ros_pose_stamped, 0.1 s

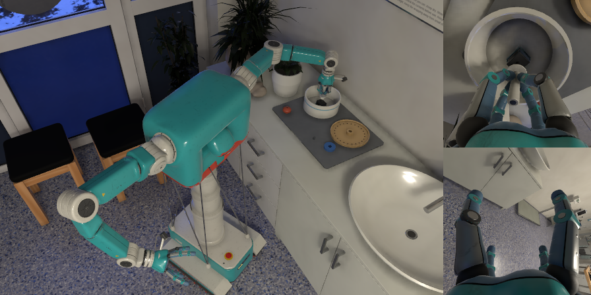R 284 -421 125, 73 57 -38, 65 -75 12, 126, tips 0 -73 123, 72 0 123, 0 72 123, -72 0 123. L 197 760 122, -4 5 -100, 91 -42 -6, 8, tips 0 9 122, 13 0 123, 0 -12 123, -9 0 122. Base. Camera 827 -832 1442, -45 52 -73, 78 62 -3
right_pose: {position: {x: 0.2838, y: -0.4206, z: 0.1255}, orientation: {x: -0.765, y: -0.325, z: -0.536, w: 0.146}}
right_gripper: {position: 0.1261}
right_thumb: {thumb_x: 0.0000, thumb_y: -0.0726, thumb_z: 0.1232}
right_index: {index_x: 0.0724, index_y: 0.0000, index_z: 0.1233}
right_middle: {middle_x: 0.0000, middle_y: 0.0724, middle_z: 0.1233}
right_ring: {ring_x: -0.0724, ring_y: 0.0000, ring_z: 0.1233}
left_pose: {position: {x: 0.1969, y: 0.7604, z: 0.1222}, orientation: {x: -0.842, y: -0.538, z: 0.003, w: 0.031}}
left_gripper: {position: 0.0083}
left_thumb: {thumb_x: 0.0000, thumb_y: 0.0093, thumb_z: 0.1221}
left_index: {index_x: 0.0129, index_y: 0.0000, index_z: 0.1230}
left_middle: {middle_x: 0.0000, middle_y: -0.0124, middle_z: 0.1228}
left_ring: {ring_x: -0.0090, ring_y: 0.0000, ring_z: 0.1223}
base: {forward: 0.0000, left: 0.0000, turn_left: 0.000}

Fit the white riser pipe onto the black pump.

right_pose: {position: {x: 0.2839, y: -0.4206, z: 0.1254}, orientation: {x: -0.765, y: -0.325, z: -0.536, w: 0.147}}
left_pose: {position: {x: 0.1979, y: 0.7598, z: 0.1171}, orientation: {x: -0.842, y: -0.538, z: 0.003, w: 0.031}}
left_gripper: {position: 0.0000}
left_thumb: {thumb_x: 0.0000, thumb_y: -0.0048, thumb_z: 0.1129}
left_index: {index_x: -0.0119, index_y: 0.0000, index_z: 0.1068}
left_middle: {middle_x: 0.0005, middle_y: 0.0110, middle_z: 0.1067}
left_ring: {ring_x: 0.0121, ring_y: 0.0000, ring_z: 0.1083}
